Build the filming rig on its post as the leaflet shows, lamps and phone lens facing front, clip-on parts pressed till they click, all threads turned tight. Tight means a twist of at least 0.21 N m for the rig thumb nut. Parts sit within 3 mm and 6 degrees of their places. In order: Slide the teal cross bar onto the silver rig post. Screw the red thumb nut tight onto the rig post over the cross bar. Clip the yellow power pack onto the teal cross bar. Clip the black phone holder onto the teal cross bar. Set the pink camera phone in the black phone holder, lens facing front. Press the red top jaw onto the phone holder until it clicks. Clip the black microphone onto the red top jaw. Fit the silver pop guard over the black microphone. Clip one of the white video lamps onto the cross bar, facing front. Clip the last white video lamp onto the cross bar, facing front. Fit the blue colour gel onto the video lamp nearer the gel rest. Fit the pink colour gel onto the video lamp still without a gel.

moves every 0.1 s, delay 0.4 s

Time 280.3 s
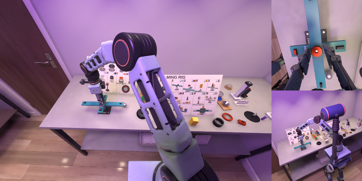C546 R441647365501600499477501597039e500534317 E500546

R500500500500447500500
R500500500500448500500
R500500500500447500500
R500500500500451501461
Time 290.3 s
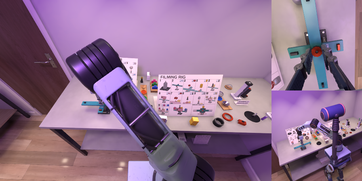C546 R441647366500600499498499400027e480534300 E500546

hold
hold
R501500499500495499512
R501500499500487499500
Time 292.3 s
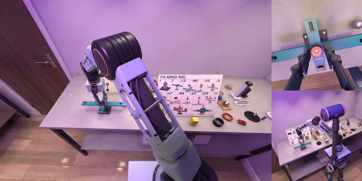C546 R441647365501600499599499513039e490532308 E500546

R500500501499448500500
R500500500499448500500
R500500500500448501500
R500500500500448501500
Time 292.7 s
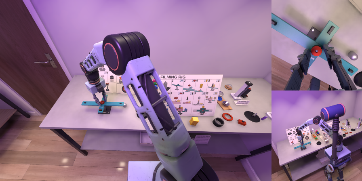C546 R441647365501600500560500580039e495532313 E500546

R500500500500449500500
R500500500500454500461
R500500500500476500500
R500500500500504500500
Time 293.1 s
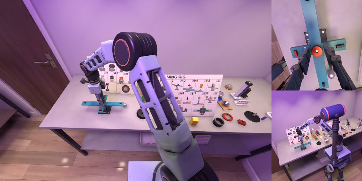C546 R441647365501600499484501599039e500533317 E500546

R500500499500529500500
R500500499500544500500
R500500499500550500500
R500500499500551500500
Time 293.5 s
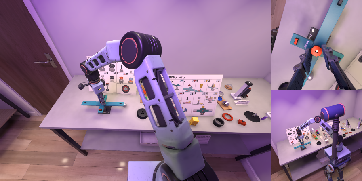C546 R441647365501600500442501582029e503535320 E500546

R500500500500551499500
R500500500500550499500
R500500500500550500500
R500500500500548500500
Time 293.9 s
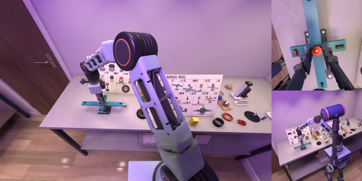C546 R441647365500600500500500600029e500533317 E500546

R500500500500540500500
R500500500500531500500
R500500500500527500500
R500500500500526500500
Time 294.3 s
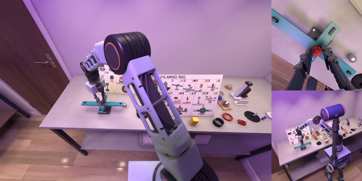C546 R441647365501600499575500566029e494532312 E500546

R500500500500526500500
R500500500500527500500
R501500500500526500500
R501500500500526499500
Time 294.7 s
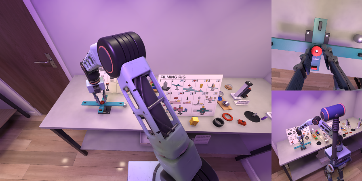C546 R441647365501600499596500527029e491532310 E500546

R501500500500526499500
R501500500500526500500
R501500500500526499500
R501500500500526499500
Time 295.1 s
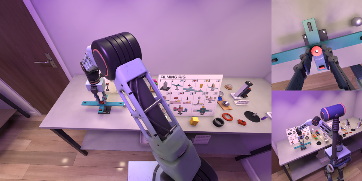C546 R441647365500600499600499492029e490532308 E500546

R501500500500526499500
R501500500500526499500
R501500500500526499500
R501500500500525499500e490502492
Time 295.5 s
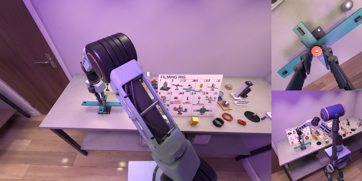C546 R441647365500600499589499454029e487532306 E500546

R501500500500519499500
R501500499500513499500
R501500499500510500500
R501500499500509500500
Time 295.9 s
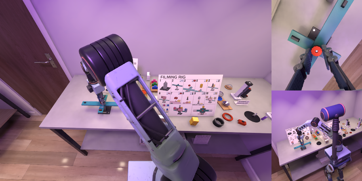C546 R441647365500600499565499424029e485532304 E500546

R501500499500509500500
R500500499500510499500
R500500499500516499500
R500500499500522500500
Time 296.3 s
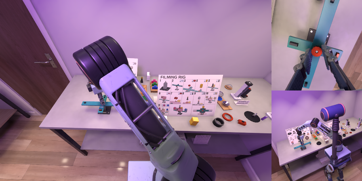C546 R441647366500600499548499413029e482533302 E500546

R500500499500525500500
R500500499500527500500
R500500500500497500500
hold
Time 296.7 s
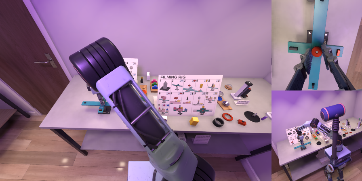C546 R441647366501600500528499404027e481534301 E500546

hold
hold
hold
R500500500500498500517
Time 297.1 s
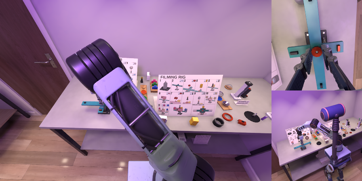C546 R441647366501600500516499401027e479534300 E500546

hold
hold
hold
R500498500
R502484499
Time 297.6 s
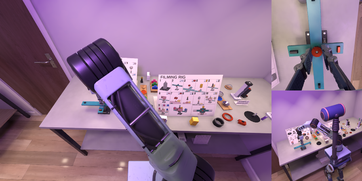C546 R441647366501600500518499402030e480534300 E500546

R507467499500501500500
R523461496
R541466493500502500503
R554476491500503500500
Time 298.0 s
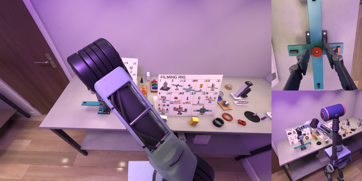C546 R441647366501600500519499402044e480534300 E500546

R560485489
R563492488499503499500
R564494488499503499500
R565495489500503499500
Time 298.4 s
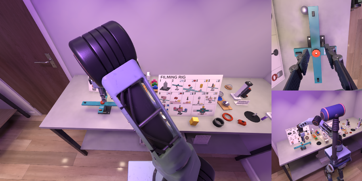C546 R451632364500600500517500401045e489523295 E500546

R565495489500503499500
R564495491499504499500
R564495495499504499500
R564496502499503499500
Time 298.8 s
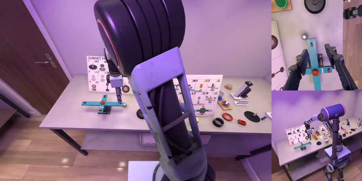C546 R478627359500600500513500401047e503512288 E500546

R564497507500503499500
R564498507500503499500
R565498504500503499500
R565500499500503499500
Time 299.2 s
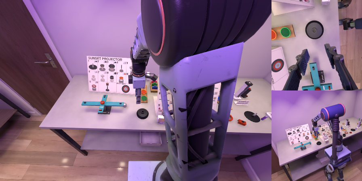C546 R507625355500600500507500400047e516506283 E500546

R564502494500503499500
R563504488500503499500
R563505483500503499500
R560507478500503499500e512502507
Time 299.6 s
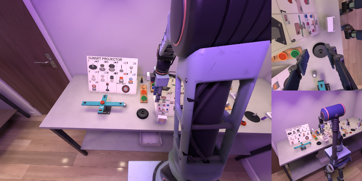C546 R539624358500600500502500400047e525506286 E500546

R558508473500503499500
R554513471500503499500
R552518471499503499500
R543525479499502500500
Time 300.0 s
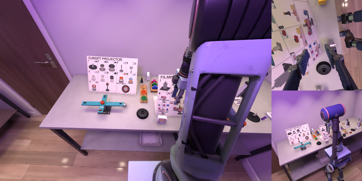C546 R563626353500600500498500400047e530506288 E500546

R535531487500502499500
R523534493
R511534497500501499500
R504529500
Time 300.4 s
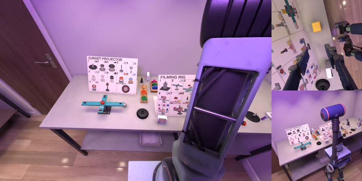C546 R587631342500600500494500400047e537508293 E500546

R501521501
R499511500
hold
R500500500
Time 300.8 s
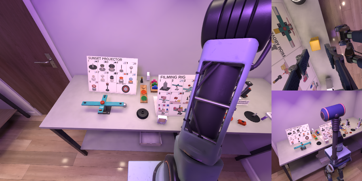C546 R598646338500600500492500400047e545515304 E500546

hold
R500501501
R499511503500502500500
R499522504
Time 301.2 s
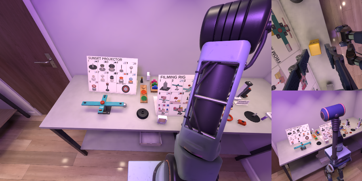C546 R598652338500600500492500400047e547517308 E500546

R499522503500502500500
R499516501
R500508500
hold
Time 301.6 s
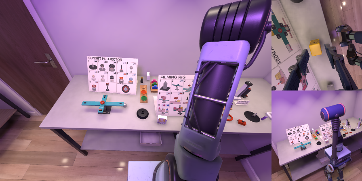C546 R598653338500600500490500400047e548518309 E500546

R500500500
R499500500500500500460
R500500500500500500460
R500500500500500500460
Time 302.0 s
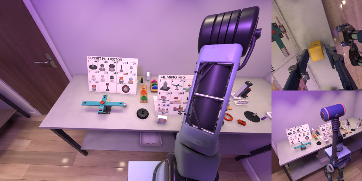C546 R598661339500600500488500401047e550522313 E500546

R500500500500500500462
hold
hold
hold
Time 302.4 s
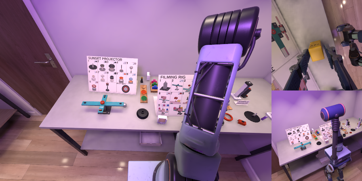C546 R598661339500600500488500401038e550522313 E500546

hold
R500481500500498500500
R500461500500496500500
R500446499500493500500
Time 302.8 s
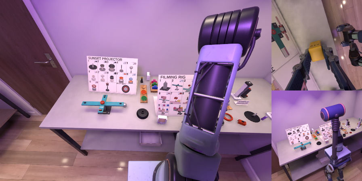C546 R598661339500600500488500401031e550522313 E500546

R499442501500489500500
R491439506499487501500
R481442512499486501500
R469452523499485500500
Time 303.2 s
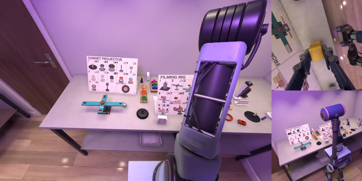C546 R598653339500600500491500400031e547518308 E500546

R460463532499484500500
R452473536499484500500
R448480535500484500500
R445484531501484501500
